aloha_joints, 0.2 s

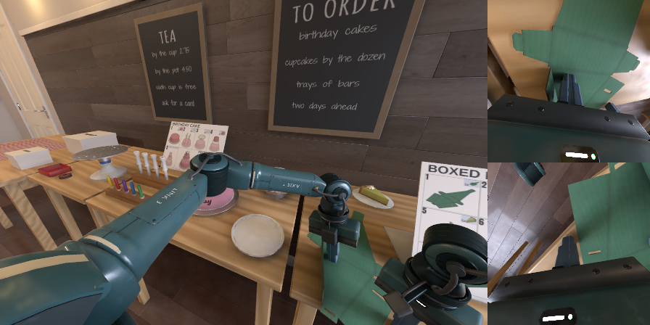R joints 105 35 -112 111 -83 73 -82, 412 -122 12, 1 1 -100, 43 90 1, 0. L joints 94 16 -100 78 -77 73 -129, 506 4 14, -3 -19 -98, -15 -97 19, 0. Torso joints 246. Base. Head 32 23. Camera 107 49 431, 78 49 -39, 53 -85 0
[1.639, 0.275, -1.750, 1.356, -1.343, 1.278, -2.253, 0.00, 1.832, 0.617, -1.953, 1.943, -1.453, 1.275, -1.423, 0.00, 0.246, 0.000, 0.000, 0.000, 0.555, 0.400]

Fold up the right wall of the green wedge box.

[1.630, 0.273, -1.753, 1.349, -1.344, 1.273, -2.258, 0.00, 1.826, 0.612, -1.954, 1.930, -1.455, 1.270, -1.431, 0.00, 0.245, 0.000, 0.000, 0.000, 0.555, 0.400]
